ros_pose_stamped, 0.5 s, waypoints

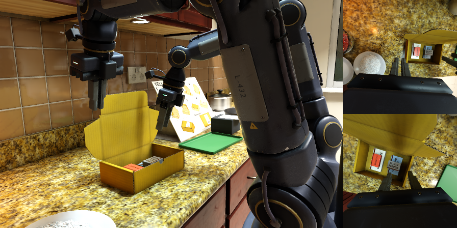R 489 -54 147, 26 10 -96, 27 -96 -3, 45. L 496 207 251, 28 -11 -95, -10 -99 9, 7. Base. Camera 5 635 341, 54 -82 -19, -84 -54 -2
right_pose: {position: {x: 0.4885, y: -0.0537, z: 0.1474}, orientation: {x: -0.981, y: -0.135, z: -0.139, w: 0.033}}
right_gripper: {position: 0.0450}
left_pose: {position: {x: 0.4958, y: 0.2068, z: 0.2513}, orientation: {x: 0.987, y: -0.044, z: 0.146, w: 0.051}}
left_gripper: {position: 0.0069}
base: {forward: 0.0000, left: 0.0000, turn_left: 0.000}

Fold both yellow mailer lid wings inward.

right_pose: {position: {x: 0.4874, y: -0.0971, z: 0.1768}, orientation: {x: -0.936, y: -0.309, z: -0.151, w: 0.074}}
right_gripper: {position: 0.0299}
left_pose: {position: {x: 0.5321, y: 0.1053, z: 0.2835}, orientation: {x: 0.989, y: -0.039, z: 0.107, w: 0.097}}
left_gripper: {position: 0.0000}
base: {forward: 0.0000, left: -0.0001, turn_left: 0.000}
